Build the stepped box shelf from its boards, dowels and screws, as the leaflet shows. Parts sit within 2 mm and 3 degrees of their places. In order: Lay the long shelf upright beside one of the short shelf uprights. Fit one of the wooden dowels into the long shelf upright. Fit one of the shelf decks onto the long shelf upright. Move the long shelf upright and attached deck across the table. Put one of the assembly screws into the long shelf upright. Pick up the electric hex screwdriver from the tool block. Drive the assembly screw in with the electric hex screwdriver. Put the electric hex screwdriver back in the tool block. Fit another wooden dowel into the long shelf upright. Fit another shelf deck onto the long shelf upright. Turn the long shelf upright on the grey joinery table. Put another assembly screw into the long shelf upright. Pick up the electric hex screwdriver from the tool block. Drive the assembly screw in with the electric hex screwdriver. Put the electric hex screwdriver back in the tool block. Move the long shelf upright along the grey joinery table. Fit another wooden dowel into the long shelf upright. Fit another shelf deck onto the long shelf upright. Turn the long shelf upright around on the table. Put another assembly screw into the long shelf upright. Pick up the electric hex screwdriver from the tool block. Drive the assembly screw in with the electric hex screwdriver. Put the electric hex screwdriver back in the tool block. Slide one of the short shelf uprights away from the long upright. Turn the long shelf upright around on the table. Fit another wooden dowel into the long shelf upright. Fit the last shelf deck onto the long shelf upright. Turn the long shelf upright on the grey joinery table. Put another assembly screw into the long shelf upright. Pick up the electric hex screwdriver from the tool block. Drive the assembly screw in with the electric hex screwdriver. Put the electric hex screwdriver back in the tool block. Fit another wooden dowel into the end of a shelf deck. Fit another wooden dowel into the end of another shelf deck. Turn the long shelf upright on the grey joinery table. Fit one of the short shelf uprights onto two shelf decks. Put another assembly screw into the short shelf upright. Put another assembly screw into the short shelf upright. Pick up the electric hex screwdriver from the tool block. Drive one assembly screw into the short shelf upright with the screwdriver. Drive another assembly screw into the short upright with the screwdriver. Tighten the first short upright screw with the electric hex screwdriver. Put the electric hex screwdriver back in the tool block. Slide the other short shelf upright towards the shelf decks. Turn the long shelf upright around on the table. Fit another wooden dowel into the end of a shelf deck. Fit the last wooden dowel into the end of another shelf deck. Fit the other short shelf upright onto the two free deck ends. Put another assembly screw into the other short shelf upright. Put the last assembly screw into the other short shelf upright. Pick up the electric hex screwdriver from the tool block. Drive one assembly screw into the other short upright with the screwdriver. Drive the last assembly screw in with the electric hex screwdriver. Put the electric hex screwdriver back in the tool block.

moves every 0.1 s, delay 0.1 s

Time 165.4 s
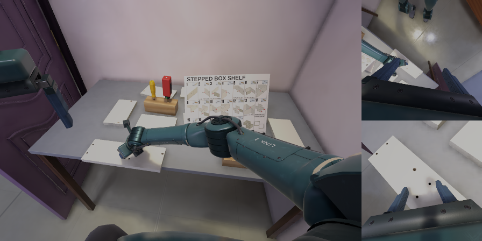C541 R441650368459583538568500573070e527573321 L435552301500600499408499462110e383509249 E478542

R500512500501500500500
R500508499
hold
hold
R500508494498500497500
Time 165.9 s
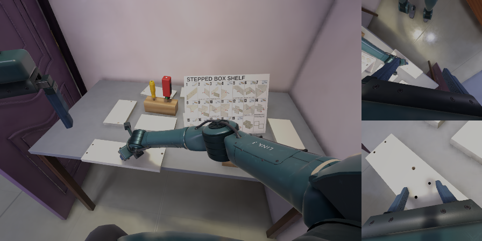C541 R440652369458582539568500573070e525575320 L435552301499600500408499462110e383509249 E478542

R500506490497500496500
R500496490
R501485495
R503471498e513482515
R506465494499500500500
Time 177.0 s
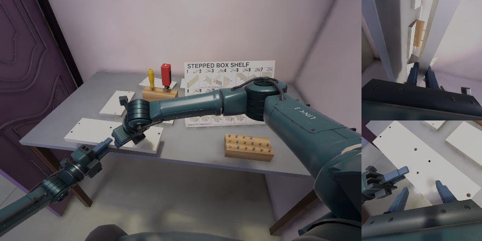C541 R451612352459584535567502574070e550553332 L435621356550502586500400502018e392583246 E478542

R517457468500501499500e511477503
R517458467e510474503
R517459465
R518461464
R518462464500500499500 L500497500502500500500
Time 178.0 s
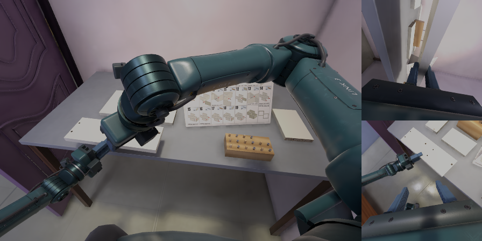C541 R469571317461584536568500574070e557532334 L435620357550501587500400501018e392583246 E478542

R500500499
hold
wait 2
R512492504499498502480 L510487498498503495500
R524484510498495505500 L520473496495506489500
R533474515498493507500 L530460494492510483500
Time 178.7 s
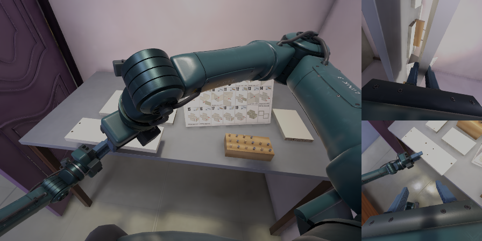C541 R472569316460585535567501574068e560531333 L437619356551502586498400503018e391582246 E478542

R536467519497491508500 L534457491489513479500e489471511
R536463523496490509500 L532455491487514476500e491467515
R535463526496490509500 L528457493486514475500
R532465530496489510500 L524458495485515475500
R529466535496488511500 L521459497485515476500
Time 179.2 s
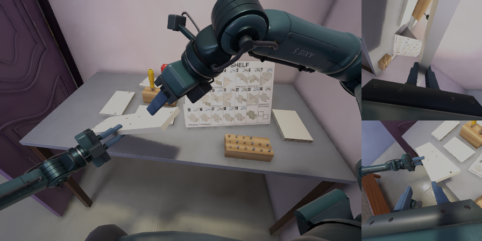C541 R488554326444580523554514583050e593533322 L451600353567497574467410527018e386568252 E478542

R528470539496487511500 L518459500486514476500
R526475542496486512500 L516461501486514475500
R523481546495485513500 L513462503485515475500
R520488549494484514500 L511464504485515476500
R517497548494484515500 L510465506485514476500e512490517
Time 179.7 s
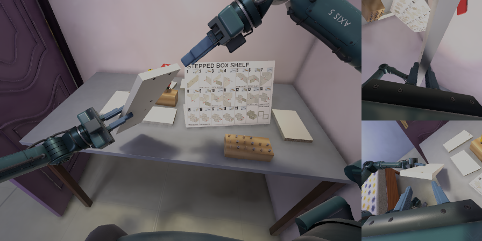C541 R504537350424564498525532591050e603537315 L462577352581479555443449565018e388557261 E478542

R515505546495484515500 L510467506485513476500e513494516
R512510537496486512500 L512468507486513476500e515497515
R508512526497489509500 L512470508485514475500
R504508513498494505500 L514472508485515475500
R501503504 L516474508485514475500
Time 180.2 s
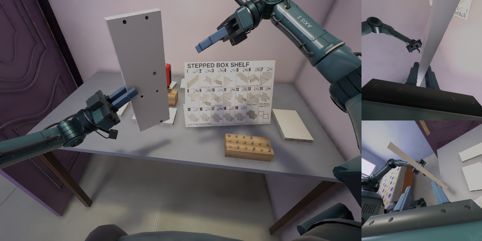C541 R512539371415543470491543590050e590543324 L468560356579457543451497587018e396554270 E478542

L519477508485514475500
L520480508486514476500
L519484507488511480500
L516489505491508485500
L509493502496505492500
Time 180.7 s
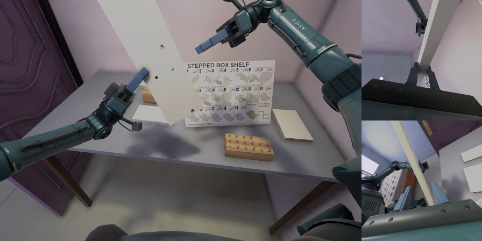C541 R512540372414541469488544589050e588543325 L477549360567437539480535592018e408559277 E478542

L503497500499502497500
hold
hold
hold
L500498499500500499500
hold
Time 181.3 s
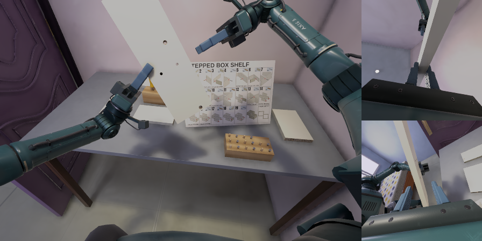C541 R512540372414541469489544589050e588543325 L480547361563433539489542590018e410560278 E478542

hold
L500499500
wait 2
R490498495501500501500
R480497491
R474498488501499500500
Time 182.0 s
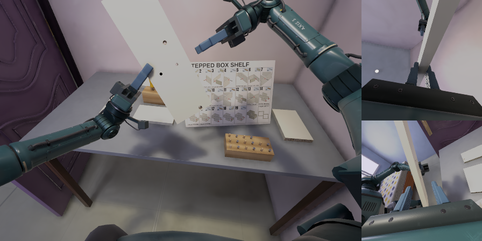C541 R512539372414541469489544589050e588543325 L480547361563433540489543590018e410560278 E478542

R473501488501499500500
R475505489
R479507491
R482508493
R484507494
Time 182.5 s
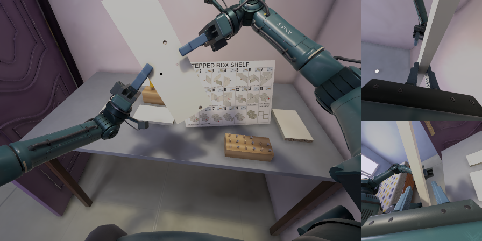C541 R497541366414541469488542590050e586545326 L480547361563433539489543590018e410560278 E478542

R490504496
Re501496500
hold
hold
R500500500501500500460
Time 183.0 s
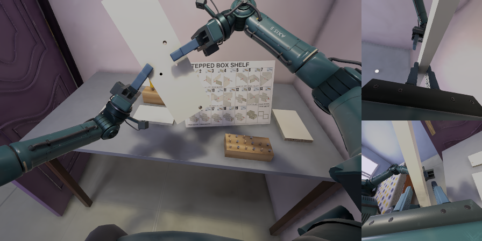C541 R493543364414541469488542590050e585546326 L480548361563433540489543590018e410560278 E478542

R500500500501500500460
R500500499500500500460
R500500499500500500465
hold
hold
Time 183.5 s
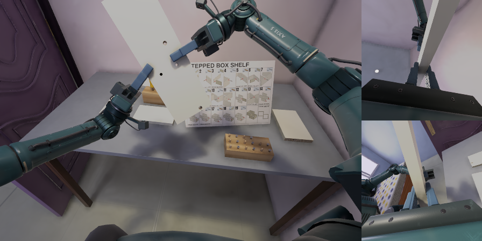C541 R493543364414541469488542590018e585546326 L480548361563433539489543590018e410560278 E478542

hold
hold
L500499500500500500527
hold
hold
hold
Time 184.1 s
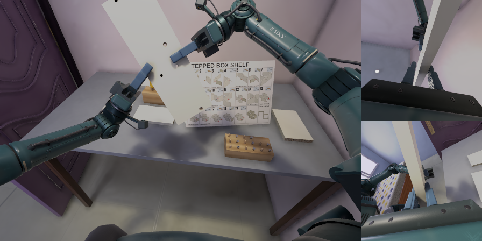C541 R493544364415542469488542590018e585546326 L480547361563433539489542590034e410560278 E478542

hold
hold
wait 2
L496505497
L488513492
L479521487e487506491
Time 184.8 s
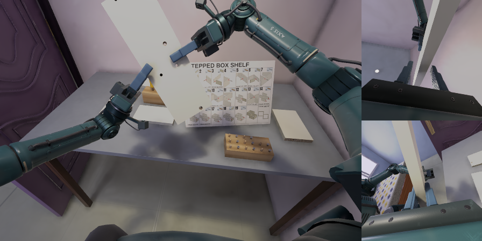C541 R493543364415542469488541590018e585546326 L480548361563433539489542590045e410560278 E478542

L474528483
L474528483
L479523486
L487513492
L495506497
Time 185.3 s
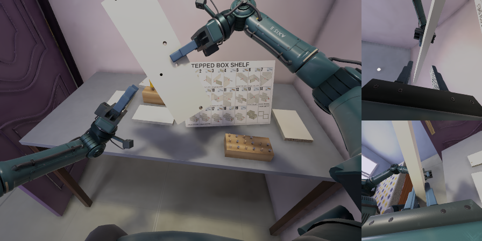C541 R493543364415542469488541590018e585546326 L468560354563433540489543590045e402565271 E478542

hold
hold
hold
B502501501
B508504502
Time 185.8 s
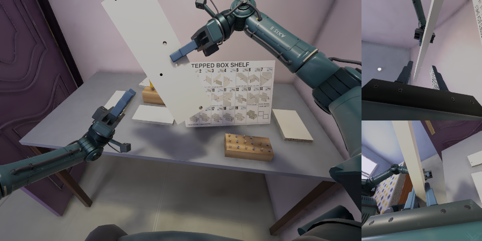C541 R493543364415542469488541590018e585546326 L466563352563433539489543590045e402565271 E478542

B516508504
B525513507
B533517510
B540521511
L499500500 B545525513
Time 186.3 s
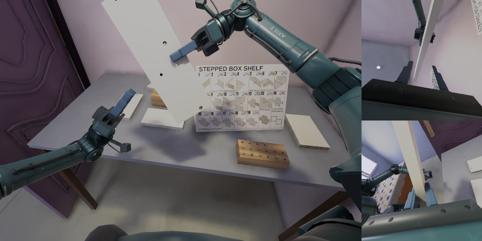C541 R493543364415542469488541590018e587546324 L466562352563433539489543590045e404565270 E478542

B551528515
B555530516
B558531516
B560532517
B561532518
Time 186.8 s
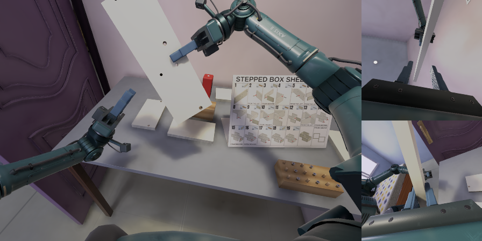C541 R493543364415542469488542590018e585546326 L466562352563433539489543590045e402565270 E478542

B560532518
B558532517
B556530516
B552528515
B547525513
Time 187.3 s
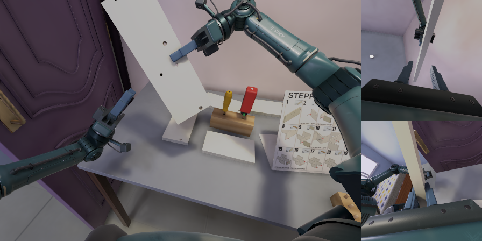C541 R493543364415542469488542590018e585546326 L466562352563433539489543590045e402565270 E478542

B540521511
B533517510
B526514508
B518510505
B510505502
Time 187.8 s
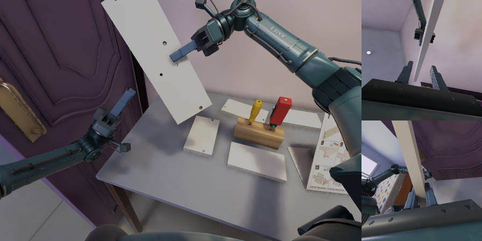C541 R493543364415542469488542590018e585546326 L466563352563433539489543590045e402565270 E478542

hold
hold
hold
hold
hold
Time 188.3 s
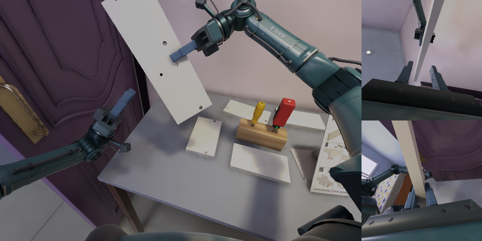C541 R493543364415542469488541590018e585546326 L466562352563433539489543590045e402565271 E478542

hold
R500509504498506495500
R500519508495513489500
R501528513493520486500
R502533517491524485500
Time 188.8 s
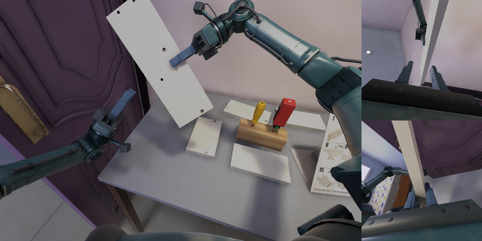C541 R493548366416549476500545589018e586545326 L466562352563433539489543590045e402565270 E478542

R502537520490525484500
R502537522490525483500
R503536522490525483500
R504536522490525483500
R504536522490525483500
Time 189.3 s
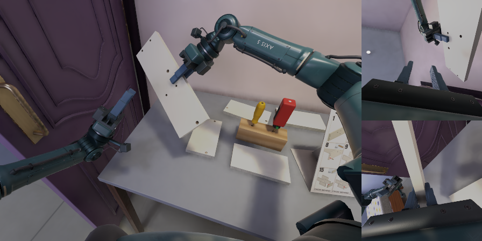C541 R494570378434575503559550563018e586543326 L466562352563433539489543590045e402565271 E478542

R505537521490525483500
R506537520491525483500
R507537518490525483500
R507536515490525483500
R507537512490525482500
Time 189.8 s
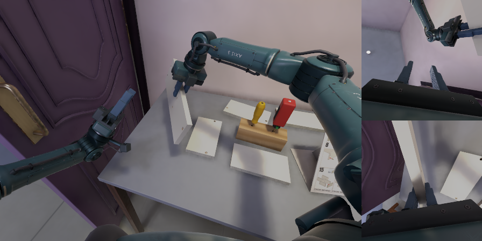C541 R496591389466594510593532516018e572541331 L466562352563433539489543590045e402565270 E478542

R508537508491525482500
R508535504491524483500
R507528501492519486500
R505520499495513490500
R503510499498507495500
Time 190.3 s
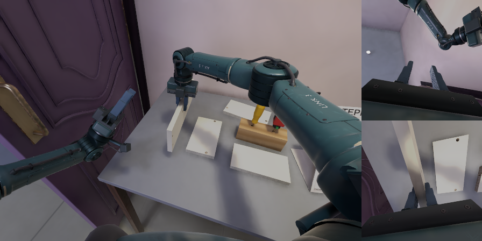C541 R500609392499600501596502473018e550545334 L466562352563433539489543590045e402565270 E478542

hold
hold
hold
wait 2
R500497499500500499500
R500496499
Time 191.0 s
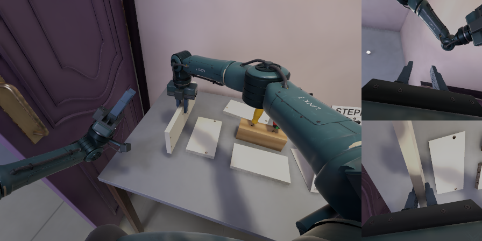C541 R501611392501600500595499469018e546546333 L466562352563433539489543590045e402565270 E478542

R500496500500500500500
hold
R500498500
hold
R500504500
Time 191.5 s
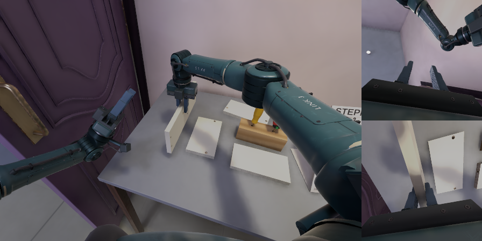C541 R501611392501600500595499469018e546546333 L466562352563433539489543590045e402565270 E478542

R500515500
R500522500
R500520500
R501515500
R501512499
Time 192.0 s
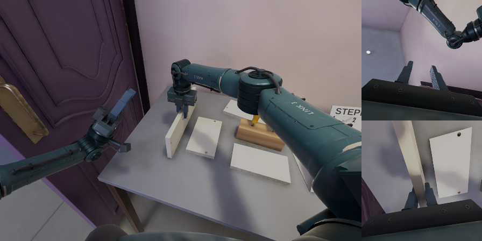C541 R501620392501600499595499469018e544550333 L466562352563433539489543590045e402565270 E478542

R500507500
R500503500
hold
hold
R500500501
R500499501501500499522
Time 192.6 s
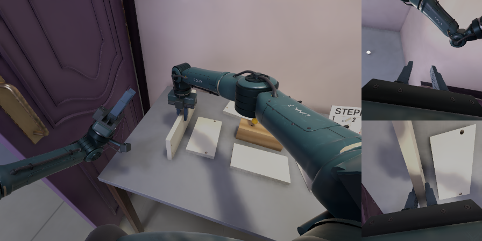C541 R501622392501600499595499469018e543552332 L466562352563433539489543590045e402565271 E478542

R500498501
hold
R500500500501500500500
hold
hold
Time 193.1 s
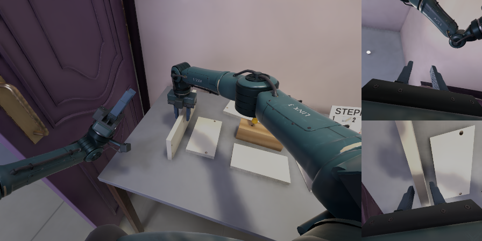C541 R501621392502600499595498469040e543551332 L466562352563433539489543590045e402565271 E478542

hold
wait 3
R500498500
R500487500
R500474500
R499462500
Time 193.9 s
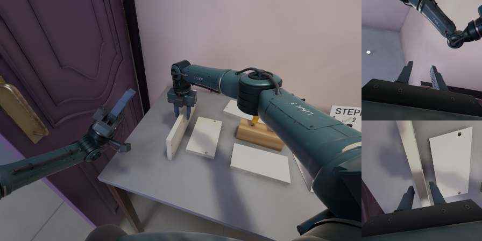C541 R501620392502600500595498469040e544550333 L466562352563433539489543590045e402565271 E478542

R499456500
R499461500
R499472500
R500486500
hold
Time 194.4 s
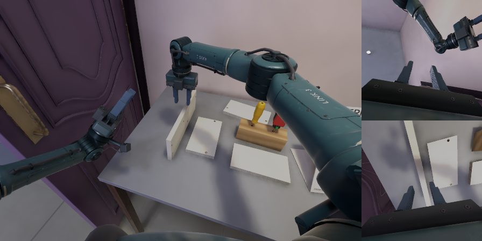C541 R500599392501600500595499469040e548541334 L466562352563433539489543590045e402565271 E478542

R500500500
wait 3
R500501500
R500502500
hold
R500501501
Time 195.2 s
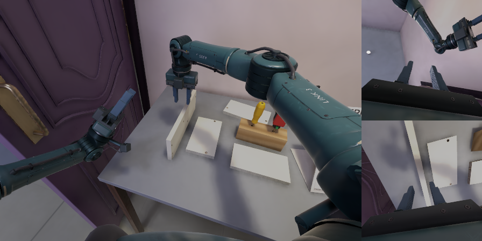C541 R500599392502600500595499469040e547541334 L466562352563433539489543590045e402565271 E478542

hold
hold
hold
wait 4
L507489497
L515478493501500500500
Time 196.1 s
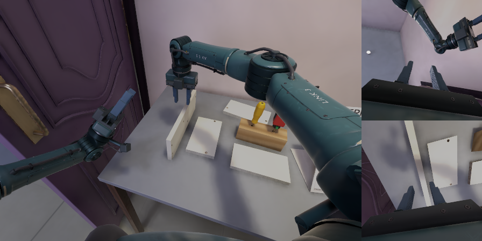C541 R500600392502600500595498469040e547541334 L466562352563433540489543590045e402565271 E478542

L523471489
L528471486
L528479487499500500500
L523490489e501498502
L513498494
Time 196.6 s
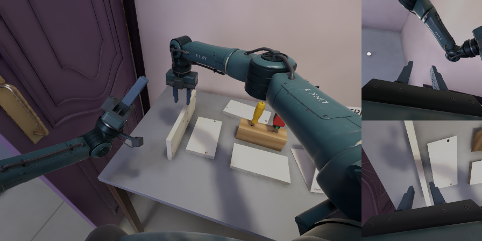C541 R500600392502600500595499469040e547541334 L478549347563433539489542590045e399562270 E478542

hold
hold
hold
B498501497
B495505487
L500499499 B490511473
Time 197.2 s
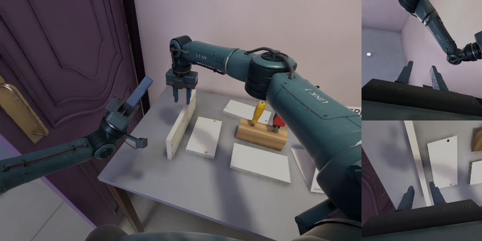C541 R500599392502600500595498469040e547541334 L481549345563433540489543590045e400562270 E478542

B485517459
L500499499 B481521447
B478525438
B476528431
R500500499 B474530427
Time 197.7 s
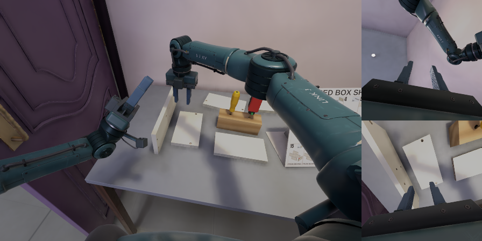C541 R500599392501600500595499469040e547541334 L481549345563433539489543590045e399562270 E478542

B474531426
B475530429
B477527434
B480524442
B483519452
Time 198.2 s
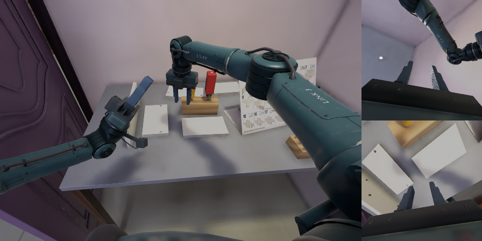C541 R500599392501600500595499469040e548541334 L481549345563433539489543590045e400562271 E478542

B487514464
B492509478
B498504490
B504502491
B511504480
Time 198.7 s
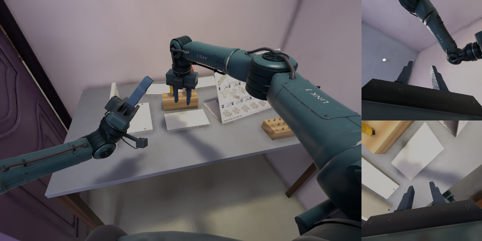C541 R500599392501600500595499469040e548541334 L481549345563433539489543590045e399562271 E478542

B518508464
B525512450
B530514440
B534515433
B536516429
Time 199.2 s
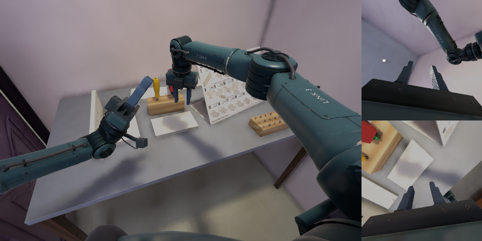C541 R501599392502600500595498469040e548541334 L481549345563433539489543590045e400562271 E478542

B537517427
B536516428
B534515432
B530513440
B525511450
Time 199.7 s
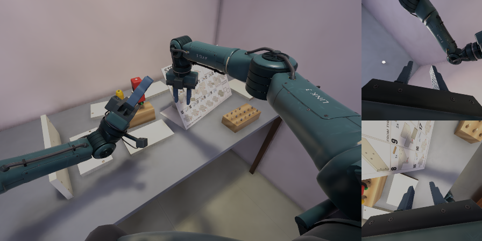C541 R500599392501600500595499469040e548541334 L481549345563433539489543590045e400562270 E478542

B519509462
B512506476
hold
hold
hold
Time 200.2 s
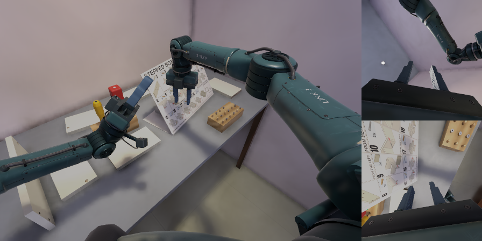C541 R501600392501600500595499469040e548541334 L481549345563433539489543590045e400562270 E478542

hold
hold
hold
hold
R513502506504500498483
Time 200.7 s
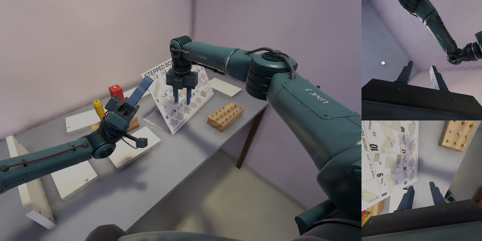C541 R500599392502600500595498469040e547541334 L481549345563433539489543590045e399562270 E478542

R527505512509500496500
R540507517513500495500
R546509520516500495500
R549511522516500495500
R550512521516500494500
